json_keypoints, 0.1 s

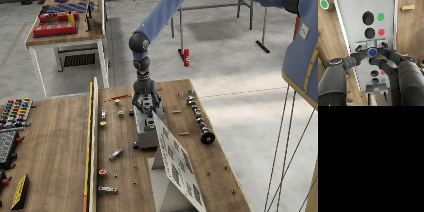R 724 -410 137, -4 -3 -100, -98 20 4, 26, tips 0 -27 176, 15 31 178, -15 13 177. Base. Camera 873 1090 1081, -12 -84 -52, -98 17 -5
{"arm": {"points": [729.0, -406.2, 257.0, 746.4, -414.7, 136.3, 701.1, -405.2, 138.0], "thumb": [0.0, -26.8, 176.1], "index": [15.2, 31.0, 178.0], "middle": [-15.2, 13.0, 176.8]}, "base": [0.0, 0.0, 0.000]}

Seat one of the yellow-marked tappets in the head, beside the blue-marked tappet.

{"arm": {"points": [729.1, -406.3, 257.0, 752.7, -416.1, 136.1, 694.9, -404.0, 138.2], "thumb": [0.0, -30.2, 176.5], "index": [15.2, 31.4, 178.0], "middle": [-15.2, 28.7, 178.2]}}
